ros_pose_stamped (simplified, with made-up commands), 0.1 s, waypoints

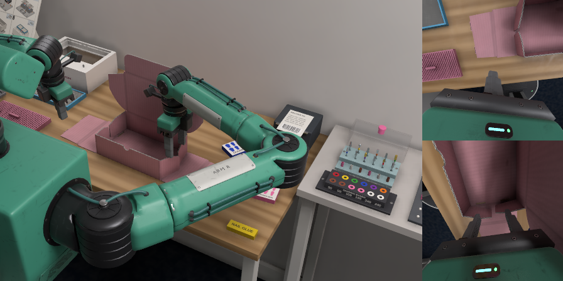R 543 -113 77, 0 -1 -100, 100 0 0, 57. L 458 206 122, 13 1 -99, -32 -95 -5, 0. Base. Camera -449 -711 993, 71 35 -61, 47 -88 4
right_pose: {position: {x: 0.5425, y: -0.1131, z: 0.0770}, orientation: {x: 0.706, y: 0.708, z: -0.002, w: 0.004}}
right_gripper: {position: 0.0567}
left_pose: {position: {x: 0.4582, y: 0.2065, z: 0.1224}, orientation: {x: -0.984, y: 0.164, z: -0.065, w: 0.015}}
left_gripper: {position: 0.0000}
base: {forward: 0.0000, left: 0.0000, turn_left: 0.000}

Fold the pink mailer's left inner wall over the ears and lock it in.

right_pose: {position: {x: 0.5423, y: -0.1123, z: 0.0676}, orientation: {x: 0.707, y: 0.708, z: -0.003, w: -0.005}}
right_gripper: {position: 0.0574}
left_pose: {position: {x: 0.5162, y: 0.2349, z: 0.0876}, orientation: {x: -0.999, y: 0.039, z: -0.014, w: 0.003}}
base: {forward: 0.0009, left: -0.0002, turn_left: 0.000}
